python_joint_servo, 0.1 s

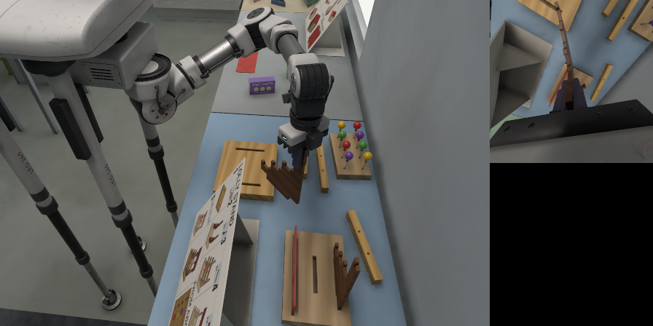R joints -42 110 76 110 66 95 -26, 654 -130 268, 1 0 -100, 71 70 0, 8. Torso joints 679. Base. Camera 632 -722 856, -13 69 -71, 98 18 -1
arm.servo_j([-0.740, 1.928, 1.322, 1.928, 1.156, 1.658, -0.459])
arm.gripper.move(0.008)
torso.move(0.679)
base.move(0.000, 0.000, 0.000)

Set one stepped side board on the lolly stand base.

arm.servo_j([-0.905, 1.922, 1.291, 2.027, 1.133, 1.649, -0.553])
arm.gripper.move(0.000)
